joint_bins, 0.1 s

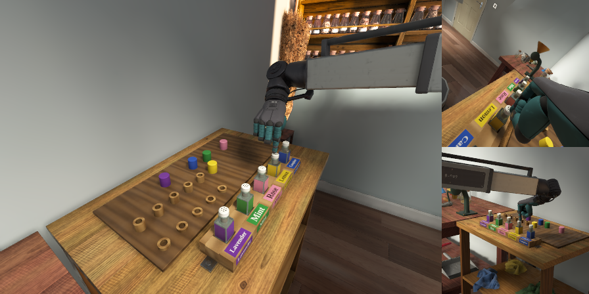R joints 19 81 193 43 -105 -112, 634 -66 103, -9 20 -98, -11 97 21, 0, tips 22 45 80, 18 50 119, 6 37 87, -9 31 78, -20 32 71. Torso joints 684. Camera 498 428 367, 47 -75 -46, -85 -52 -2

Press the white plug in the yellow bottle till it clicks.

128 127 129 128 129 127 0 128 128 128 128 128 128 128 128 128 128 128 128 128 128 128 128
